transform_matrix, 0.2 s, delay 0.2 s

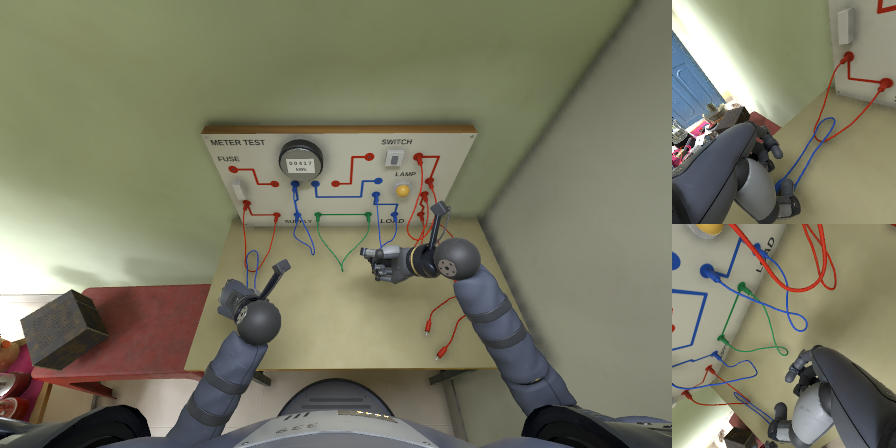R 435 -60 184, 23 94 -25, 30 -32 -90, 17, tips 17 25 106, 17 69 108, 6 43 74, -10 40 66, -21 39 59. L 378 214 87, 33 -3 -94, -41 -91 -11, 17, tips 17 -24 107, 17 -69 108, 6 -43 74, -10 -40 66, -21 -39 60. Base. Head 0 52. Camera 125 0 694, 62 0 -78, 0 -100 0
right matrix: 0.924 0.303 0.232 0.435 -0.132 -0.316 0.939 -0.060 0.358 -0.899 -0.253 0.184; gripper: 0.017; thumb: 0.017 0.025 0.106; index: 0.017 0.069 0.108; middle: 0.006 0.043 0.074; ring: -0.010 0.040 0.066; little: -0.021 0.039 0.059
left matrix: 0.851 -0.406 0.332 0.378 -0.420 -0.907 -0.031 0.214 0.314 -0.113 -0.943 0.087; gripper: 0.017; thumb: 0.017 -0.024 0.107; index: 0.017 -0.069 0.108; middle: 0.006 -0.043 0.074; ring: -0.010 -0.040 0.066; little: -0.021 -0.039 0.060
base: 0.000 0.000 0.000
head: 0.000 0.901

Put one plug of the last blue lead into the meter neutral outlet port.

right matrix: 0.916 0.397 0.049 0.405 -0.037 -0.038 0.999 -0.070 0.398 -0.917 -0.020 0.166; thumb: 0.017 0.024 0.107; index: 0.017 0.070 0.108; middle: 0.007 0.043 0.074; little: -0.021 0.040 0.059
left matrix: 0.906 -0.126 0.404 0.363 -0.145 -0.989 0.016 0.215 0.398 -0.073 -0.914 0.072; thumb: 0.017 -0.025 0.107; little: -0.021 -0.039 0.059
head: -0.001 0.901
